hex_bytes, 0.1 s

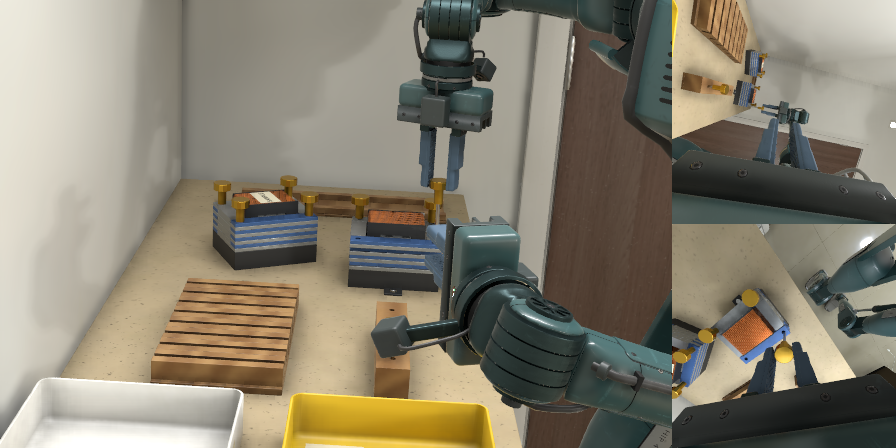R 153 399 1382, 1 100 0, 90 -1 -44, 24. L 108 333 930, -23 -1 97, -1 -100 -1, 17. Base. Camera 553, 2 32 95, 100 -5 0

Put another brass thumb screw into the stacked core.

8077F680D800800800E06800800800800800800D89800800800
